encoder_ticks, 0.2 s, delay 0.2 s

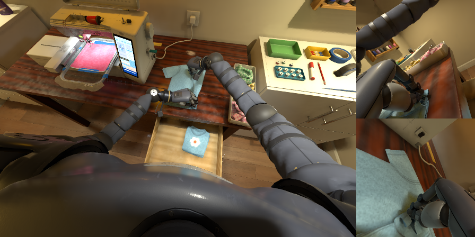R joints 53 5 -52 55 50 -45 -28, 687 32 235, 25 0 -97, 52 84 14, 0, tips 13 46 124, 22 46 124, 3 52 128, -13 46 122, -27 49 109. L joints 13 22 -31 92 95 -50 -75, 465 -9 229, 14 -62 -77, -17 75 -63, 0, tips 13 -43 123, 21 -50 125, 6 -53 126, -13 -47 122, -28 -49 109. Torso joints 659. Base. Camera 109 11 803, 41 8 -91, 19 -98 0
2646,2106,1452,2674,2614,1536,1727,0,13,46,124,22,46,124,3,52,128,-13,46,122,-27,49,109,2202,2298,1696,3097,3132,1480,1198,0,13,-43,123,21,-50,125,6,-53,126,-13,-47,122,-28,-49,109,659,0,0,2048

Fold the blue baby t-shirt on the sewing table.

2645,2104,1451,2672,2613,1537,1727,0,20,81,103,18,28,115,5,37,119,-13,46,122,-28,49,109,2205,2301,1692,3102,3124,1481,1210,0,21,-77,104,19,-29,115,5,-40,119,-13,-47,122,-28,-49,109,659,0,0,2048
